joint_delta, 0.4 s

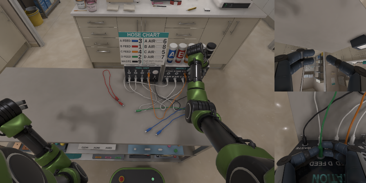R joints 9 42 64 -38 -92 -107, 711 -385 938, 6 0 -100, -6 100 0, 6, tips 0 -11 126, 12 11 130, -12 13 131. L joints 45 3 135 -26 -83 -106, 412 582 1060, 61 33 -72, -41 91 6, 27, tips 0 22 129, 12 -21 131, -12 -22 131. Torso joints 620. Base. Head 0 54. Camera 107 0 1615, 58 0 -82, 0 -100 0

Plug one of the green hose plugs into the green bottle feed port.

R494481596503453436523t500487503i500511500m500509500 L500500500500500500501t500500500i500500500m500500500 B500500500 E501500
